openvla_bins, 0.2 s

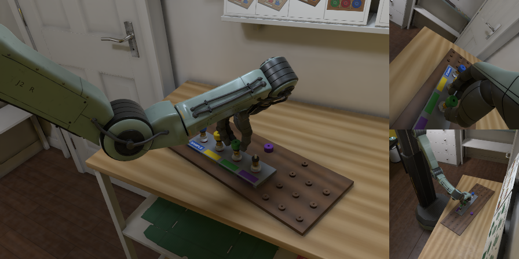R 115 35 955, 12 81 57, -63 -38 68, 29, tips 19 32 148, 31 80 150, 8 80 150, -13 48 79. Base. Camera 1473, -12 -82 -57

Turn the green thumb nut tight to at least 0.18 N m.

128 128 128 126 114 119 47 128 131 128 128 125 128 128 124 128 128 128 128 128 128 128
